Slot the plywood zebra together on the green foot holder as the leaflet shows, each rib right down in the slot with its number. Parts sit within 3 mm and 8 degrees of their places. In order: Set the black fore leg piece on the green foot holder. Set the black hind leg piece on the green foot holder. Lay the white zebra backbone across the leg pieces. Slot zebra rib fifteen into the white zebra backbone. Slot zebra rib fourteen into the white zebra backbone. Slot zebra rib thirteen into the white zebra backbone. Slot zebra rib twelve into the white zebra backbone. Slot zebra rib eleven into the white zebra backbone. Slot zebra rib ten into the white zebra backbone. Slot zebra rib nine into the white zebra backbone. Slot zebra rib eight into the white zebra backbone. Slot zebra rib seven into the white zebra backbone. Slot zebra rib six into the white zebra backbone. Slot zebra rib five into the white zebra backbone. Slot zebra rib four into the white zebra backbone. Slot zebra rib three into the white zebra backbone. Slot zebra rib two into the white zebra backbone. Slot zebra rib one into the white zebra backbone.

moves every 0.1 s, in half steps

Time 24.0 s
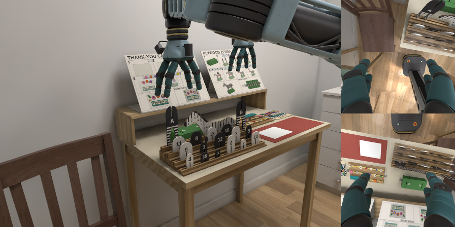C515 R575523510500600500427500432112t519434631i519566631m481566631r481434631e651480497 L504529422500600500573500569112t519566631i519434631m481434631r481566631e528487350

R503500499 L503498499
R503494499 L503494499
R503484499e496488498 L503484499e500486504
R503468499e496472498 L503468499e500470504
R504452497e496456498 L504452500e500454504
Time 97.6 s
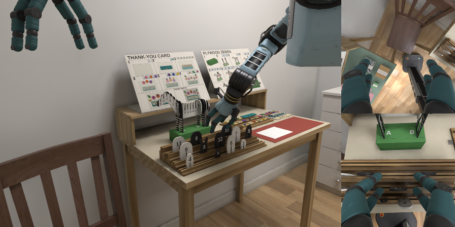C515 R544577479473586544585500552064t519459631i519540631m481540632r481459632e607497505 L448496366500600500546500589112t519566631i519434631m481434631r481566631e494454306

R503500499
hold
R502500501500500500500
hold
hold
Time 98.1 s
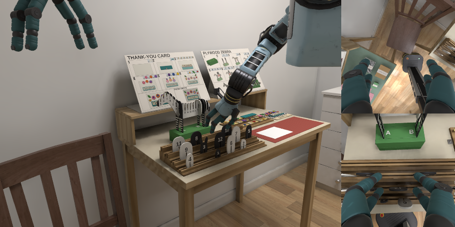C515 R544578480473586544586500552064t519459631i519540631m481540632r481459632e606497505 L448496366500600500546500589112t519566631i519434631m481434631r481566631e494454306

R503510499e488498501
R501524498e475496501
R501546498e453490501
R500558500e436486499
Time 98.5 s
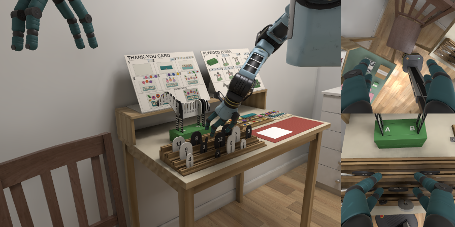C515 R544582479473586544586500552064t519459631i519540631m481540632r481459632e602496505 L448496366500600500546500589112t519566631i519434631m481434631r481566631e494454306

R502554501e438486498
R502540501e453492496
R503522499
hold
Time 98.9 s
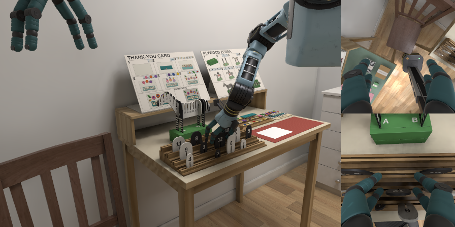C515 R544589480473586544586500552064t519459631i519540631m481540632r481459632e594495505 L448496366500600500546500589112t519566631i519434631m481434631r481566631e494454306

hold
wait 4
R502500501
hold
hold
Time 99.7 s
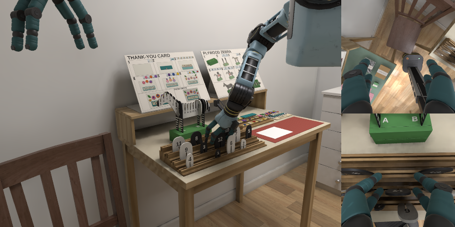C515 R544589480473586544586500552064t519459631i519540631m481540632r481459632e594495505 L448496366500600500546500589112t519566631i519434631m481434631r481566631e494454306

hold
Rm500492500r500508500
hold
Rm500492500r500508500
hold
Rm500495499r500506499
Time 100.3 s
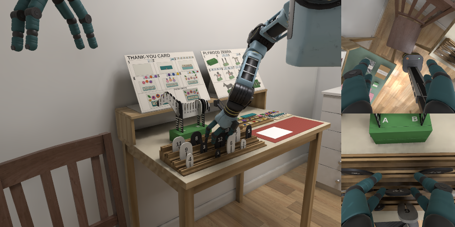C515 R544589480473586544586500552064t519459631i519540631m481534632r481465632e594495505 L448496366500600500546500589112t519566631i519434631m481434631r481566631e494454306

Rm500494499r500507499
Rm500493499r500508499
Rm500492499r500508499
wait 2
R502482501
R500464504500496500500
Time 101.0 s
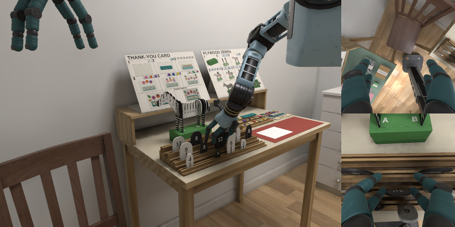C515 R544589480473586544586500552064t519459631i519540631m481534631r481466631e594495505 L448496366500600500546500589112t519566631i519434631m481434631r481566631e494454306

R494444521500478500500
R486432542498456499500
R477424563498434499500
R472420578500422500500e637438509
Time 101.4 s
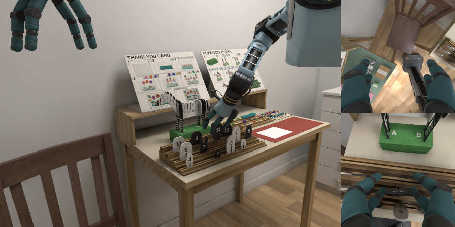C515 R541579485466586537574500567064t519459631i519540631m481534631r481466631e604486508 L448496366500600500546500589112t519566631i519434631m481434631r481566631e494454306

R467420587500414500500e641450495
R466418593501410503500e624462484
R463416596501408503500
R461416595501408503500
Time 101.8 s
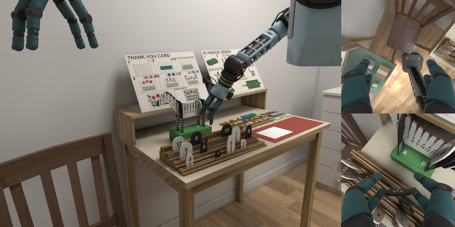C515 R536566499454587516533500594065t519459631i519540631m481534631r481466631e625479507 L448496366500600500546500589112t519566631i519434631m481434631r481566631e494454306

R458416596501408503500
R458418596501408503500
R458420591498410504500
R458424582498416504500
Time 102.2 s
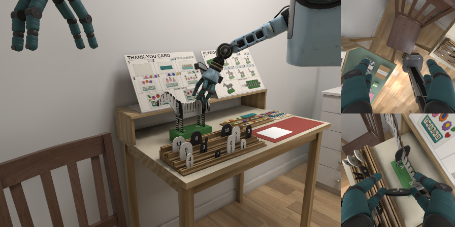C515 R529553515452587492482500598065t519459631i519540631m481534631r481466631e626476507 L448496366500600500546500589112t519566631i519434631m481434631r481566631e494454306

R463438569498426504500
R470456554498440504500
R481486533501460503500
R492510516501480503500
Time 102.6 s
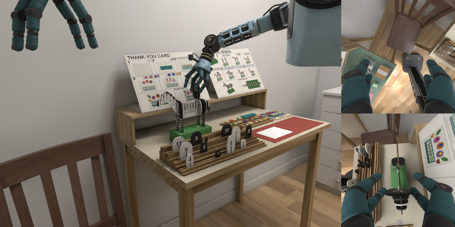C515 R524545525457586473448501586065t519459631i519540631m481534631r481466631e615475509 L448496366500600500546500589112t519566631i519434631m481434631r481566631e494454306

R499518502
R503512499
hold
hold
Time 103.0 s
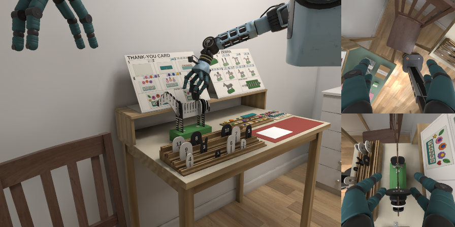C515 R524548526457586472446500584065t519459631i519540631m481534631r481466631e613476509 L448496366500600500546500589112t519566631i519434631m481434631r481566631e494454305

hold
hold
hold
R502498496
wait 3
R502502496
R501508498498498499500
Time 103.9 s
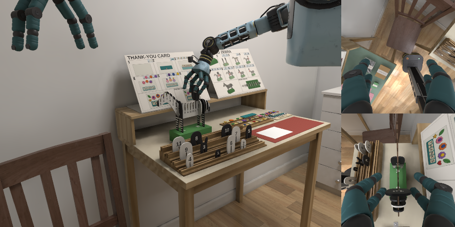C515 R523548526457586472446500584065t519459631i519540631m481534631r481466631e613476509 L448496366500600500546500589112t519566631i519434631m481434631r481566631e494454306

R502518496
R501526498
R503532499
R501532498
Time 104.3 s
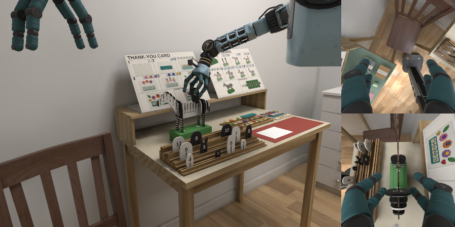C515 R523552526458586471445501583065t519459631i519540631m481534631r481466631e611477509 L448496366500600500546500589112t519566631i519434631m481434631r481566631e494454306

R501534498
R501532498
R503530499
R503526499
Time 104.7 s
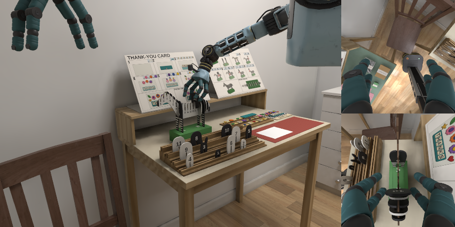C515 R523557526458586471445501583065t519459631i519540631m481534631r481466631e609479509 L448496366500600500546500589112t519566631i519434631m481434631r481566631e494454306

R504524497
R502524496
R501524498
R501524498e485504499
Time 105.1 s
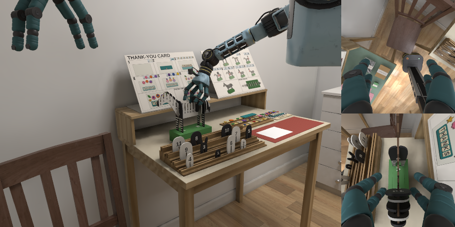C515 R523562526458586471445501583065t519459631i519540631m481534631r481466631e608481509 L448496366500600500546500589112t519566631i519434631m481434631r481566631e494454305

R501522498
R501522498
R501518498
R503516499
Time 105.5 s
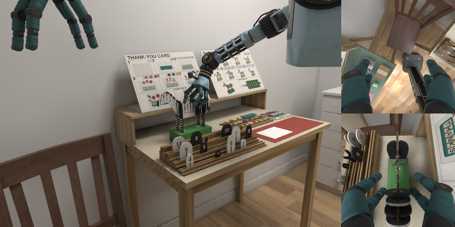C515 R523566526458586471445501583065t519459631i519540631m481534631r481466631e606482509 L448496366500600500546500589112t519566631i519434631m481434631r481566631e494454306

hold
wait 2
Rm500498500r500502500
Rm500499500r500501500
Rt500499500i500501500m500501500r500499500
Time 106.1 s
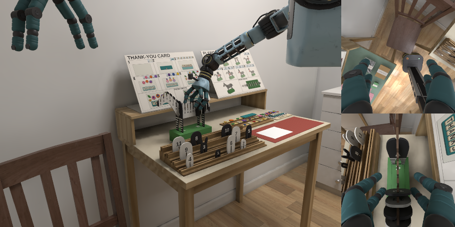C515 R523567526458586471445501583065t519459631i519540631m481535632r481465632e606482509 L448496366500600500546500589112t519566631i519434631m481434631r481566631e494454306

Rm500502500r500498500
Rt500501500m500501500r500499500
Rt500501500
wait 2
R503476495504514497500t500499500i500501500m500501500r500499500
R500452491506528492500
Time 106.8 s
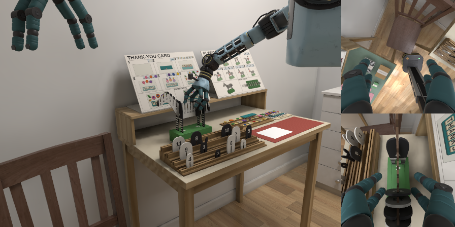C515 R523566526458586472446501584065t519459631i519541631m481536631r481464632e606482509 L448496366500600500546500589112t519566631i519434631m481434631r481566631e494454306

R495424475507546486500m500506500r500494500
R485412454507558481500
R471422420507570477500
R458444392506578474500
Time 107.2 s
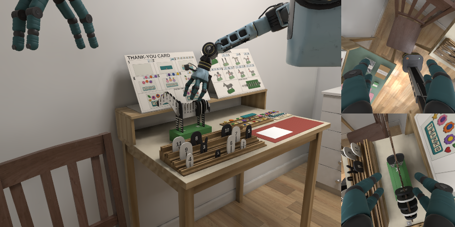C515 R521554520461591488473501596066t519459631i519541631m481541632r481459632e612475509 L448496366500600500546500589112t519566631i519434631m481434631r481566631e494454306

R450478372503584472500e420466500
R447508366500588473500e386470494
R449534366496588473500
R450548369493588474500
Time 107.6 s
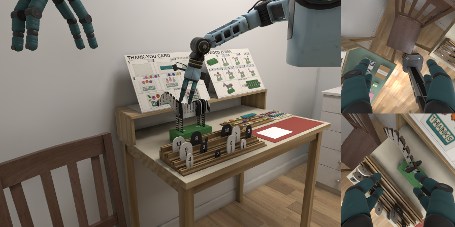C515 R513553499474597505521501598066t519459631i519541631m481541632r481458632e597470509 L448496366500600500546500589112t519566631i519434631m481434631r481566631e494454306

R452560373488588474500
R454564378488586476500
R460566388486580479500
R465564401484572483500
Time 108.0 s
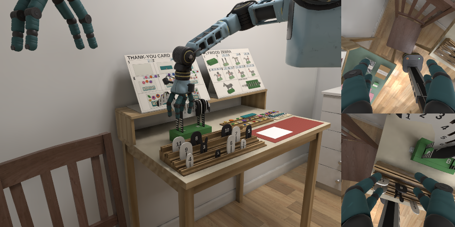C515 R506563482490599507560500580066t519459631i519541631m481541632r481458632e573474501 L448496366500600500546500589112t519566631i519434631m481434631r481566631e494454306

R474562419484560487500
R481556439487550491500
R489550463491532495500
R497542483
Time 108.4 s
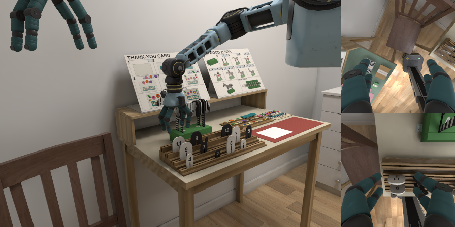C515 R501574468500600501584499554066t519459631i519541631m481541632r481458632e563482493 L448496366500600500546500589112t519566631i519434631m481434631r481566631e494454305

R500528496
hold
hold
hold
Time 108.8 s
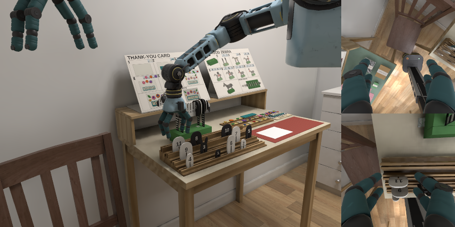C515 R501577467500600500586500552066t519459631i519541631m481541632r481458632e562484492 L448496366500600500546500589112t519566631i519434631m481434631r481566631e494454305

hold
hold
R504498502
hold
R504498504
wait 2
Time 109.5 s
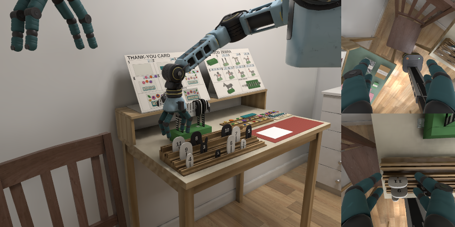C515 R501577468500600500585500552066t519459631i519541631m481541632r481458632e563484493 L448496366500600500546500589112t519566631i519434631m481434631r481566631e494454305

hold
hold
R503510499
R503524499
R503540499
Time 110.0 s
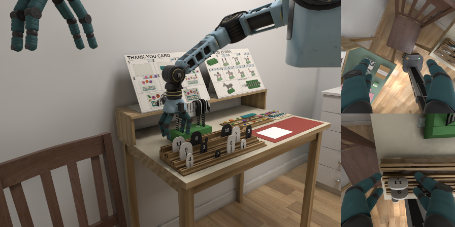C515 R501580467500600500586500552066t519459631i519541631m481541632r481458632e562485492 L448496366500600500546500589112t519566631i519434631m481434631r481566631e494454305

R503548499e485524481
R502544501
R502536501
R503522499
